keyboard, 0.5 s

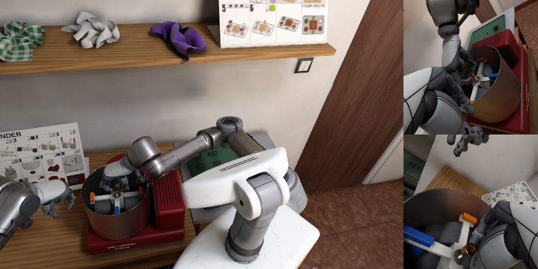R -245 871 626, -2 100 2, -100 -2 -2, 6, tips 17 36 122, 19 68 123, 7 49 67, -11 47 61. L -367 787 484, -7 100 6, -62 0 -78, 10, tips 15 -32 134, 16 -70 136, 7 -46 80, -11 -43 71. Base. Camera 1915, 5 67 74, 100 -7 0

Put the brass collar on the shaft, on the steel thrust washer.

R> f13 x6
